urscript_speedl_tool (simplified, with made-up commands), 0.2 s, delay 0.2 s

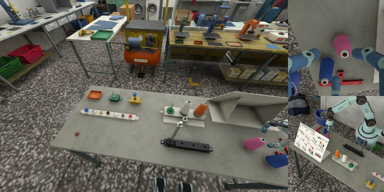R 604 508 171, 0 100 2, 75 -2 66, 62, tips 0 -39 146, 34 19 146, -33 19 147. Base. Camera 1483, 0 76 65, 100 0 0

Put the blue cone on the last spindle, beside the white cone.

speedl(in_tool([-0.190, 0.041, 0.034, 0.04, 0.00, 0.00]), a=5)
rq_move(145)
set_thumb([0.000, 0.000, 0.000])
set_index([0.000, 0.000, 0.000])
set_middle([0.000, 0.000, 0.000])
set_base([0.000, 0.000, 0.00])
